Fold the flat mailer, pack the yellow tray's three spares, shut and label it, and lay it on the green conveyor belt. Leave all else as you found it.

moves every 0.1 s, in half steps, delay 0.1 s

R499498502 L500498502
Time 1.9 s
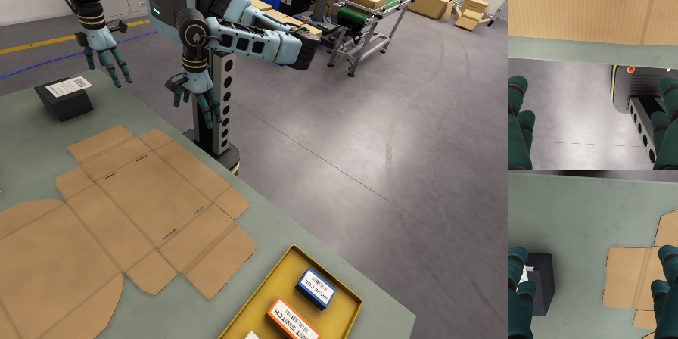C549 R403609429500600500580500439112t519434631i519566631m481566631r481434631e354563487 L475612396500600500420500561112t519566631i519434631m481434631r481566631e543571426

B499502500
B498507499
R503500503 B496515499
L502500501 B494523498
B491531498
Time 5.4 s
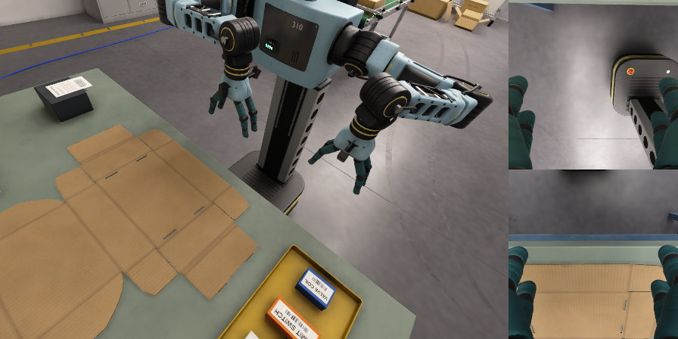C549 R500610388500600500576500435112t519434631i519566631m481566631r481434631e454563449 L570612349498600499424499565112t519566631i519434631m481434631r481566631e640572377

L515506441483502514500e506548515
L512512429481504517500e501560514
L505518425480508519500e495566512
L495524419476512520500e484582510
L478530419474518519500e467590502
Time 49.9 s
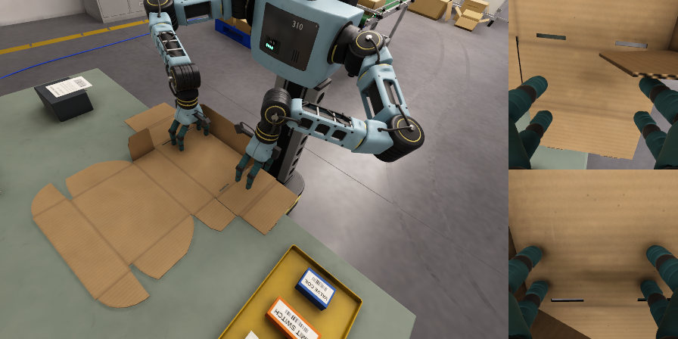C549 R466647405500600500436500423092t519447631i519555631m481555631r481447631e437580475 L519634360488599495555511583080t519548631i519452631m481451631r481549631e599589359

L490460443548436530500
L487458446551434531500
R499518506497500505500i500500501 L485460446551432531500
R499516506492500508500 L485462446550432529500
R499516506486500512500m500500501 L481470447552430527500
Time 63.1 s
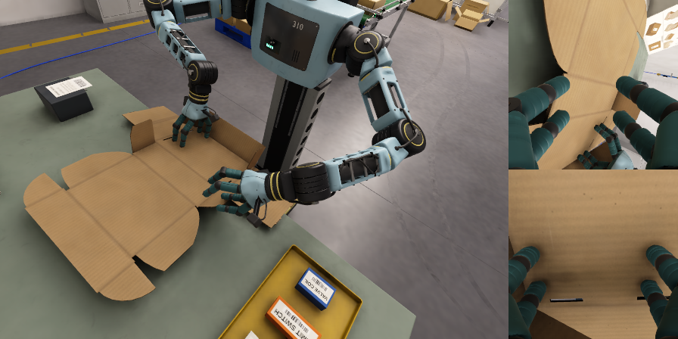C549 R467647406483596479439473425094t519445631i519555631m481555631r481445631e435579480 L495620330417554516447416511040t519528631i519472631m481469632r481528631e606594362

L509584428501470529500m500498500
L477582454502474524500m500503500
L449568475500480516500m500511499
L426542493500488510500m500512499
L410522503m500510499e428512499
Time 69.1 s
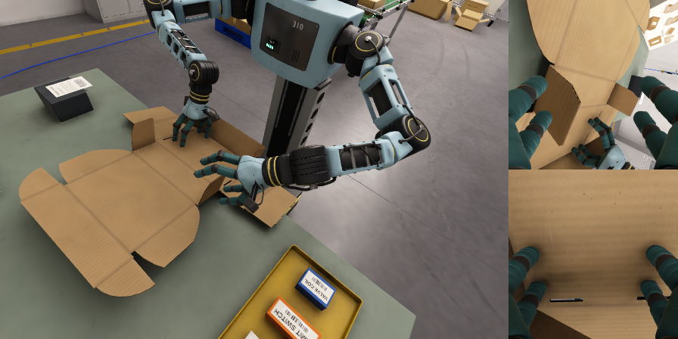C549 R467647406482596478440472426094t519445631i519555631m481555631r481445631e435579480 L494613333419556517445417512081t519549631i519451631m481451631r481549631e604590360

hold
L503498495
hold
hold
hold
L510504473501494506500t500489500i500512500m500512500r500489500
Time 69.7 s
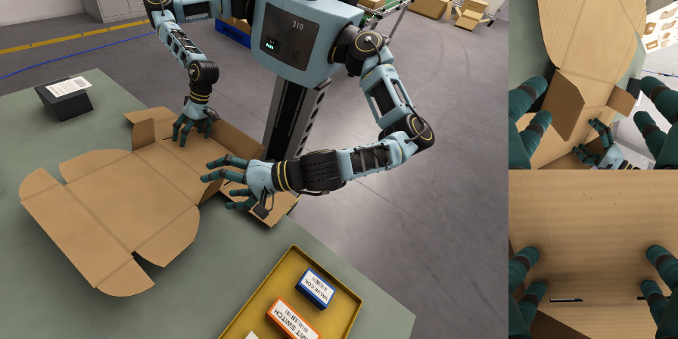C549 R467647406482596478440472426094t519445631i519555631m481555631r481445631e435579480 L497611330419556517446417512081t519549631i519451631m481451631r481549631e606589360

L522508445503488512500
L531516425504484516500t500489500i500512500m500512500r500489500
L531524423502482518500t500489500i500512500m500512500r500489500
L522546439502482518500t500493500i500507500m500507500r500492500
L510570456500482516500t500493499i500511499m500511499r500489499
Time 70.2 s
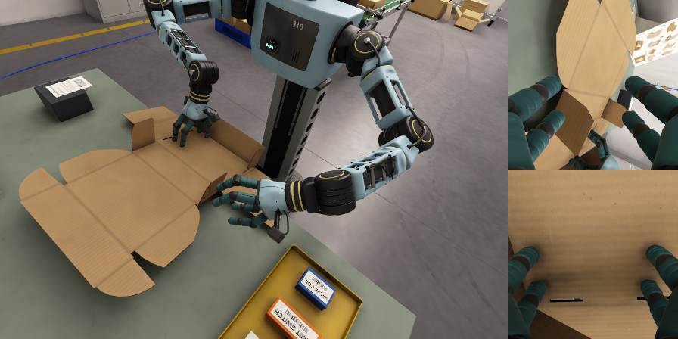C549 R467647406482596478440472426094t519445631i519555631m481555631r481445631e435579480 L502614318413548510453412506052t519534631i519466631m481466631r481535631e608591361

L502586473500482516500t500496500i500504500m500504500r500496500
L496592482499482515500t500493498i500509498m500509498r500491498e496544519
L489592488499484515500t500484496i500522494m500522494r500478494
L478584493501486512500t499500500i500499500m500500501r500499500
L456562498500490508500i500494501m500495501
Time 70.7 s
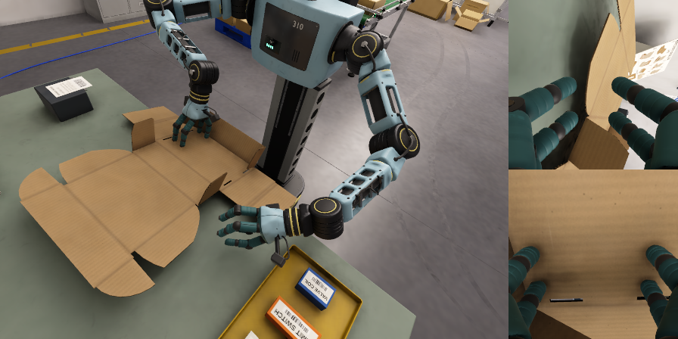C549 R467647406482596478440472426094t519445631i519555631m481555631r481445631e435579480 L502631312407537500463407500022t519520629i519482629m481482629r481519629e607600365

L435536505i500489503
L418514509500496502500t500503501m500494501r500506501
L413504513
L411502513
L416502512
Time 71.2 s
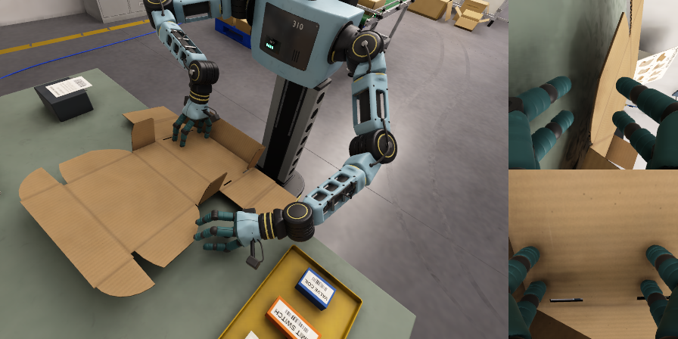C549 R467647406482596478440472426094t519445631i519555631m481555631r481445631e435579480 L488637313406534497466406498039t518528631i519473631m481473631r481527631e596606366

L440502508
L468500506
hold
hold
L498500500
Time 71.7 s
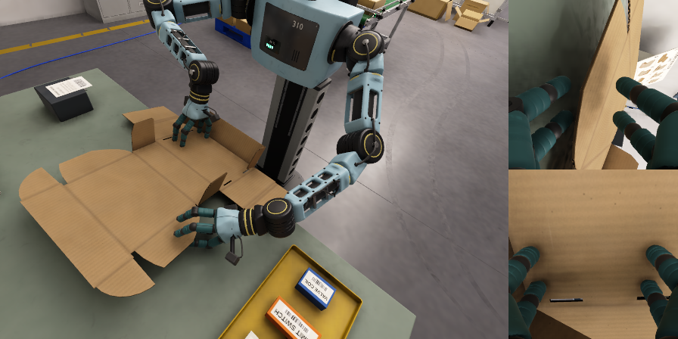C549 R467647406482596478440472426094t519445631i519555631m481555631r481445631e435579480 L479637315406534496466406498039t518528631i519473631m481472631r481527631e587606366

hold
Lt500495500i500505500m500505500r500496500
hold
Lt500495500i500505500m500505500r500496500
Lt500495500i500505500m500505500r500496500
Lt500495500i500505500m500505500r500496500
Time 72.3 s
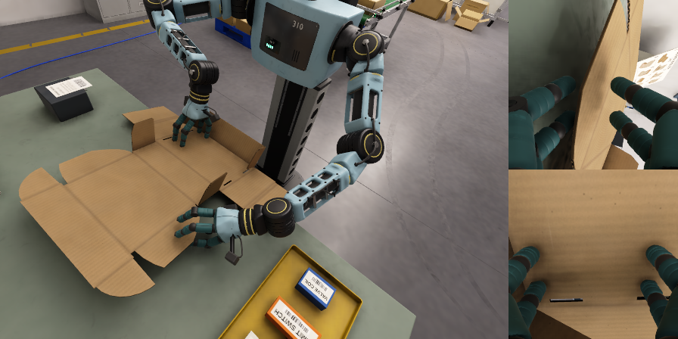C549 R467647406482596478440472426094t519445631i519555631m481555631r481445631e435579480 L478637315406534496466406499029t518522631i519477631m481477631r481524631e587606366

Lt500495500i500505500m500505500r500496500
Lt500495500i500505500m500505500r500496500
Lt500495500i500505500m500505500r500496500
Lt500495500i500505500m500505500r500496500
Lt500495500i500505500m500505500r500496500
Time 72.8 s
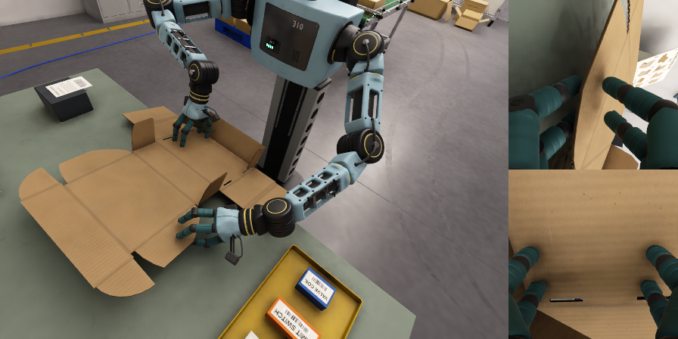C549 R467647406482596478440472426094t519445631i519555631m481555631r481445631e435579480 L478637315406534496466406499014t518515631i519484631m481484631r481518631e587606366

Lt500495500i500505500m500505500r500496500
Lt500495500i500505500m500505500r500496500
Li500505500m500505500r500496500
Lt500500499i500505500m500500499r500502501
Lt500501499i500505500m500500499r500503500
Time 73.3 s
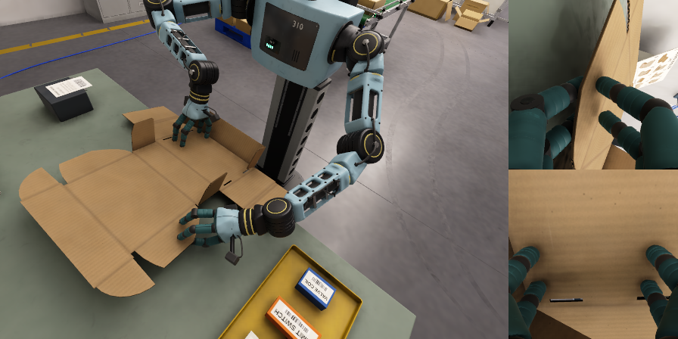C549 R467647406482596478440472426094t519445631i519555631m481555631r481445631e435579480 L479637315406534496466406499003t518510632i519491631m481488632r481513631e587606366

Lt500489495i500513494m500515493r500488495
Lt500480490i500524485m500528485r500473486
Lt500473485i500532476m500536476r500465478
Lm500533477r500475483
Lt500476486i500531476m500533477r500477484
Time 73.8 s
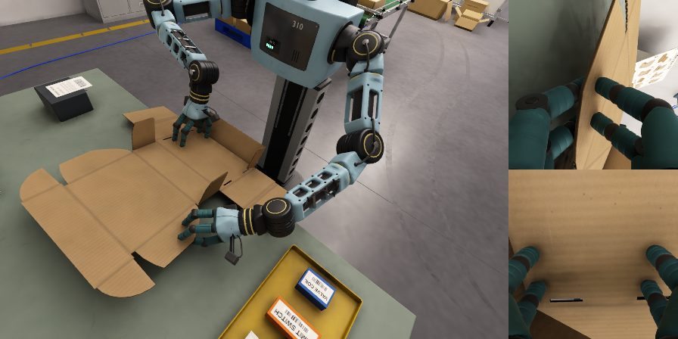C549 R467647406482596478440471426094t519445631i519555631m481555631r481445631e435579480 L478637315406534496466406499000t518508630i519494631m481491630r481504627e587606366

Lm500534477r500477485
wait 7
R496516499503500497500
R495516497508500492500
R495514497516498488500
R495514497519496485500
R495514497519496485500 L503490503492508500500
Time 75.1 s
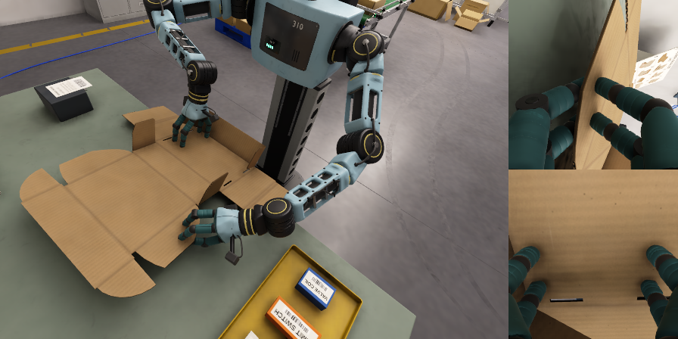C549 R467647406485597481439476424094t519445631i519555631m481555631r481445631e435579480 L478638315406534496466406499000t518508630i519494631m481491631r481504627e587606366

R495514497519496483500 L509470510474520502500t501477487i500532475m500535475r500479486
R495514497521498483500 L515452519460532505500
R495514497522498482500 L521442526452540507500m500536473r500481487
R495516497523498484500 L524440533451546510500
R496516499519500485500 L527440537451548510500
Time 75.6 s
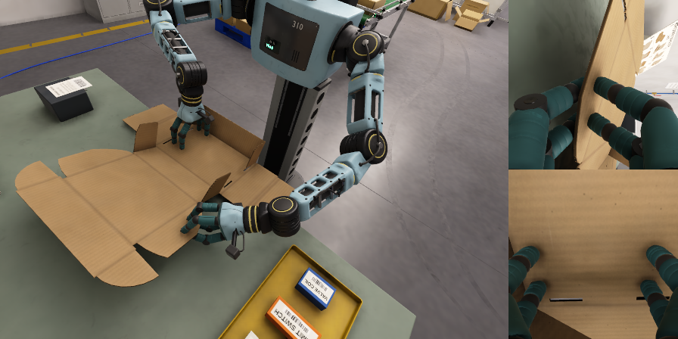C549 R466647406495600493439492422094t519444631i519555631m481555631r481445631e436579477 L481631317405531502470407523000t519506629i519494630m481489632r481501626e590606366

R498518500516500490500 L531442542451548512500t499480489i500534474m500538472r500483489e520486491
L534444545452548514500e521486493
R499518502509500496500 L537448551450546516500e526490496
L540454556450544516500t500481491i500534475m500539471r500484490
L541460560449542518500m500540469
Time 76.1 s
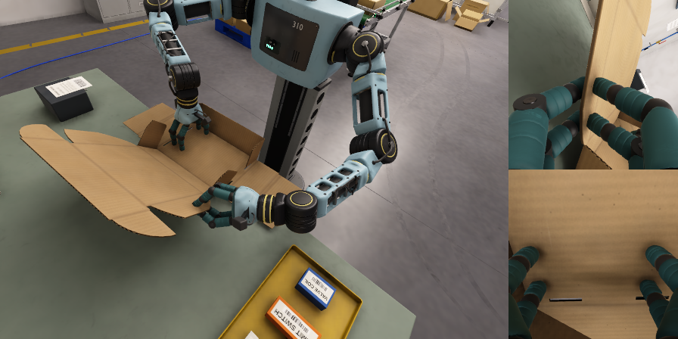C549 R466647405501600500439500421094t519444631i519554631m481554631r481445631e436580475 L487619325406526520492423563000t519505628i519493630m481489632r481501626e596604365

L542468564447538519500
L540476564447536521500i500533475r500481486
L537484561447534521500m500537471r500478484
L532490556448534523500i500531477m500535473r500475482
L527494553448536523500t499479488i500530478m500533474r500473480
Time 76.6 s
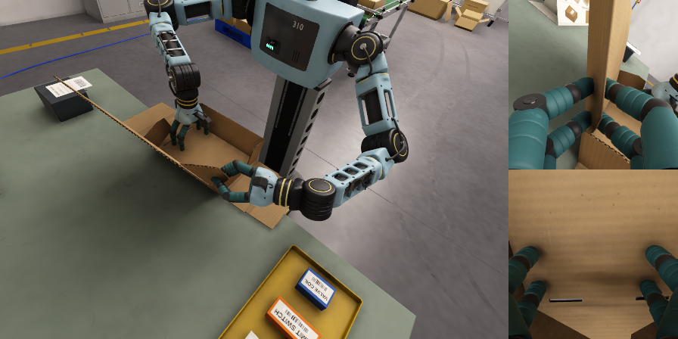C549 R466647405500600500439500421093t519445631i519554631m481554631r481445631e436580475 L497612337408521533520454587000t519507630i519495629m481493630r481507630e605605368

L525498552448536523500i500529480m500531476r500471479
L522500550448536523500
L516502541455530517500t500478488i500528482m500529478r500469477
L507504527471522509500m500527479r500468476
Li500527483m500526480r500467475
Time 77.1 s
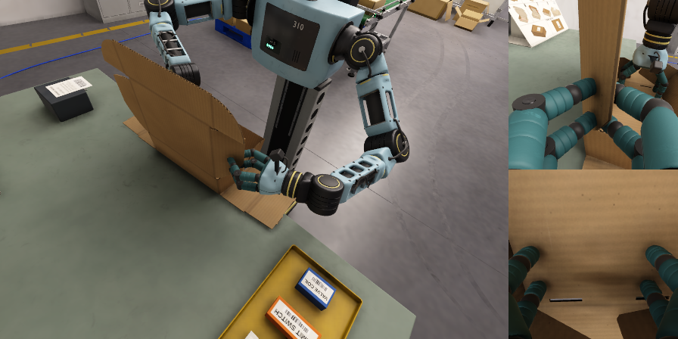C549 R466647405501600500438500421093t519445631i519554631m481555631r481445631e436580475 L503611347413518545545495589000t519508630i519496627m481497628r481510631e609608371

hold
Lr500466474
hold
Rt500505501i500495501m500495501r500506501 L491506506i500526484m500526481r500466473
Rt500514501i500482502m500482501r500519501 L498506509e509490496
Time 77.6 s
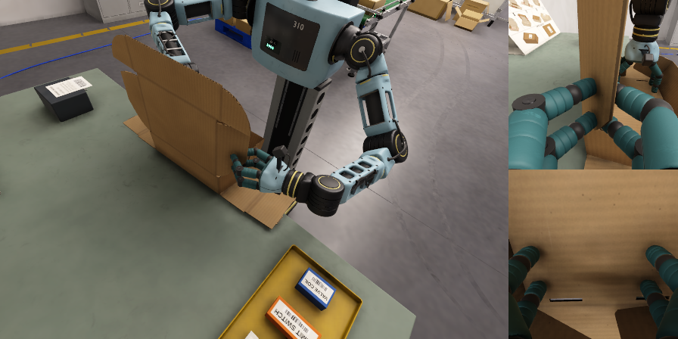C549 R466647405501600500438500421093t519445631i519555631m481555631r481445631e436580475 L504610348414518549550501587000t519508630i519496627m481497628r481510631e608608371

R500516502t500524500i500466499m500466499r500535499 L503508514e518488498
R505502503504496499500t500531498i500454495m500454495r500544494 L508510517i500525485r500465472
R512482507499490502500t500528495i500454491m500455491r500541490e499484496 L510510518
R514444505499480502500t500528491i500455483m500457483r500536484 L508508515t499477487m501525482r500466473
R510398498499472502500t500490502i500515502m500516502r500481503 Lt499478488r500465471
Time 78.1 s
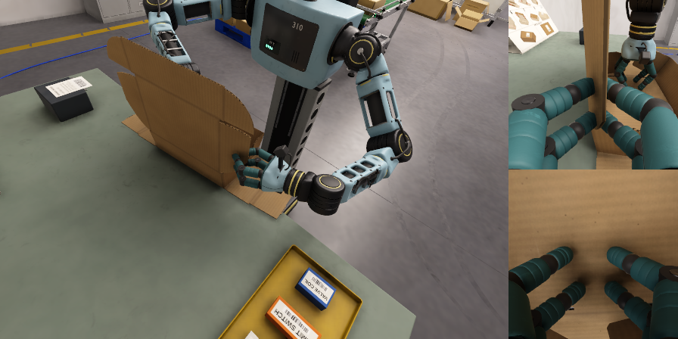C549 R467646405500600499441500419019t519478628i519513627m481513627r481489626e436579475 L505612350415518549550500587000t519507630i519495628m481497628r481510631e611608371

R509386496502464501500t500483504
R505422497502472500500r500472507
R502462500 Li501527484r501464470
R499488502
hold
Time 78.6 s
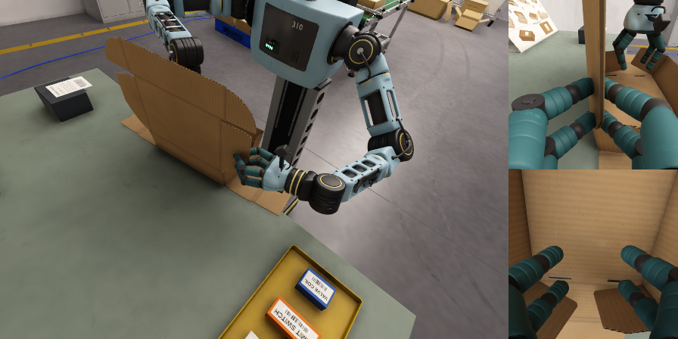C549 R468629404499600499456499410051t519466631i519533631m481533631r481467631e436572474 L506612350415518549550500587000t518507630i519495628m481497629r481510631e612607372

hold
R499476502500490500500 L501498504498500499500i501527485m501525482r501464469
R497458503500476500500 L499500506497500495500
R487456507500452500500
R477472516502432500500
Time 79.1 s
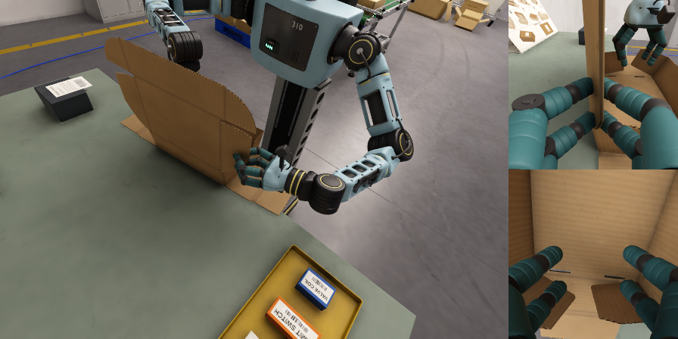C549 R468625404500600499464499407053t519465631i519534631m481534631r481466631e436570474 L506612351415518549550499587000t518507630i519495629m481497629r481509631e613607372

R468486520502420500500 Li501527484r501464468
R464494523500414500500
R464496523500414500500
R464496523500412500500e490494529
R464496523500412500500 Li501527485m501525483
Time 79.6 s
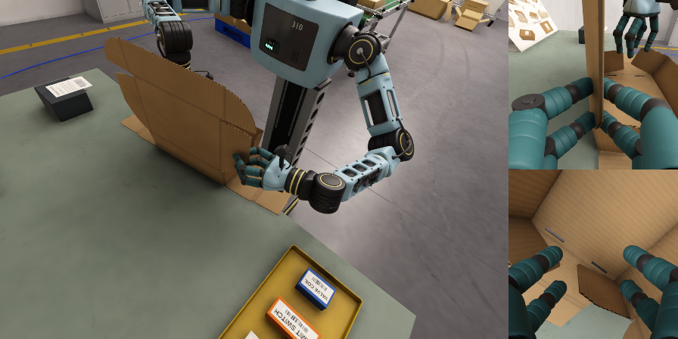C549 R461622408500600500522500402053t519465631i519534631m481534631r481466631e434569479 L506612351415518549549499587000t518507630i519494629m481497629r481509631e613607372

R464496523500412500500
R464496523500414500500 Li501527485m501525483r501464467
R466498522500418502500
R478498518500442502500
R488500511500468502500
